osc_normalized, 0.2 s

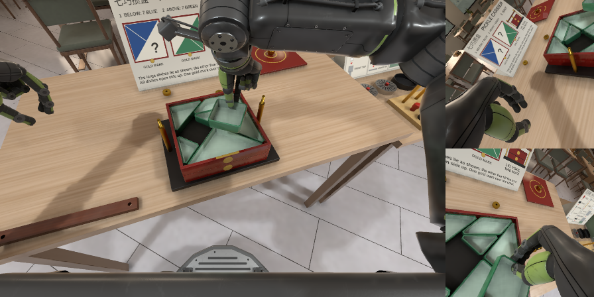R 455 -20 180, -13 0 -99, 94 -32 -13, 0, tips 15 39 124, 23 52 126, 7 53 125, -10 43 56, -22 42 51. L 370 368 223, 0 0 -100, -93 37 0, 19, tips 15 -30 124, 24 -64 125, 7 -64 126, -10 -40 66, -22 -39 60. Base. Head 0 55. Camera 94 2 498, 57 0 -82, 0 -100 0

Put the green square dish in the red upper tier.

[0.050, 0.205, -0.046, -0.016, -0.025, -0.124, 1.00, 0.000, 0.000, 0.000, 0.000, 0.000, 0.000, 0.000, 0.000, 0.000, 0.000, 0.000, 0.000, 0.000, 0.000, 0.000, 0.000, 0.000, 0.000, 0.000, 0.000, 0.000, 0.61, 0.000, 0.000, 0.000, 0.000, 0.000, 0.000, 0.000, 0.000, 0.000, 0.000, 0.000, 0.000, 0.000, 0.000, 0.000, 0.000, 0.000, 0.000, 0.000, 0.000]
